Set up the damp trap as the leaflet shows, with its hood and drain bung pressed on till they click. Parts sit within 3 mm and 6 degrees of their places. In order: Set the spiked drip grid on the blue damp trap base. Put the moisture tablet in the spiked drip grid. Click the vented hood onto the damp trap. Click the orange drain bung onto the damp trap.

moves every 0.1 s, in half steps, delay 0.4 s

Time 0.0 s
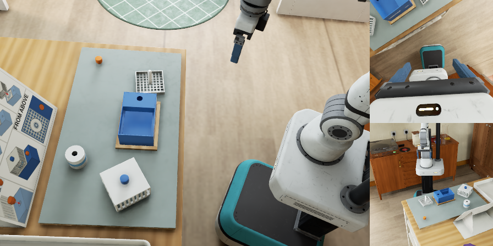C558 R550669420501600499540500591110e633597381

hold
B503500503
B511500510
B522500521
B532501534
R496502500 B540501545
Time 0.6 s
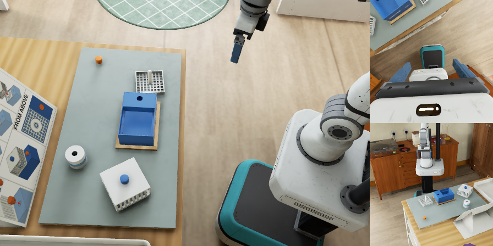C558 R550669420501600499540500591110e633597381

B545502554
R498500499 B549503561
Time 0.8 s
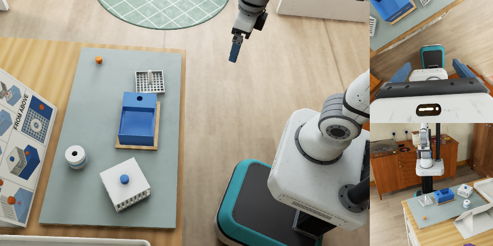C558 R547669420500600499540500592110e632597381

B548503563
B545504561
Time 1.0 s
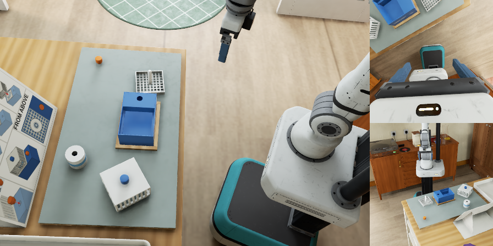C558 R539669420501600499537500593110e626597383

R503500499 B538504553
B530505540
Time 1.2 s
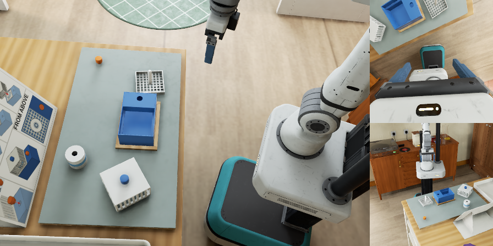C558 R528669418501600499532500595110e617597386

B519506526
hold
